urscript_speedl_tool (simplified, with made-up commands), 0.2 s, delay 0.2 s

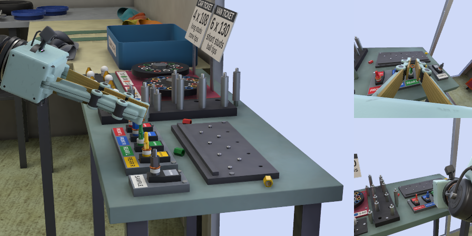R -82 314 1071, 93 36 -13, -14 0 -99, 17. Camera 1208, 0 29 96, 100 0 0

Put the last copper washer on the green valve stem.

speedl(in_tool([-0.013, -0.004, 0.007, 0.00, 0.00, 0.00]), a=5)
rq_move(233)
